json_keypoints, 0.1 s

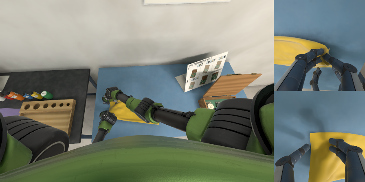R 413 208 38, 1 -8 -100, 14 -99 8, 51, tips 0 -35 145, 12 33 147, -12 33 147. L 291 202 67, 22 -14 -96, 28 96 -8, 0, tips 0 16 142, 12 4 145, -12 4 143. Base. Head -4 66. Camera 91 -2 998, 41 -3 -91, -7 -100 0
{"right": {"points": [412.5, 217.0, 158.0, 408.6, 242.3, 35.6, 418.2, 172.7, 41.1], "thumb": [0.0, -34.6, 145.4], "index": [11.5, 32.9, 146.6], "middle": [-11.5, 33.1, 146.7]}, "left": {"points": [264.3, 219.4, 182.2, 293.9, 211.8, 65.7, 288.4, 192.7, 67.3], "thumb": [0.0, 16.3, 141.8], "index": [11.5, 3.8, 144.7], "middle": [-11.5, 3.8, 143.5]}, "base": [0.0, 0.0, 0.000], "head": [-0.069, 1.151]}

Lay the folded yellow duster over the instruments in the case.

{"right": {"points": [411.0, 219.1, 159.1, 407.1, 244.7, 36.8, 416.7, 174.9, 42.2], "thumb": [0.0, -34.4, 145.4], "index": [11.5, 33.7, 146.7], "middle": [-11.5, 33.0, 146.8]}, "left": {"points": [259.9, 221.0, 186.8, 293.7, 212.0, 71.6, 288.1, 192.8, 73.2], "thumb": [0.0, -0.5, 134.3], "index": [11.5, 19.0, 135.5], "middle": [-11.5, 17.5, 135.6]}, "base": [0.0, 0.2, 0.000]}
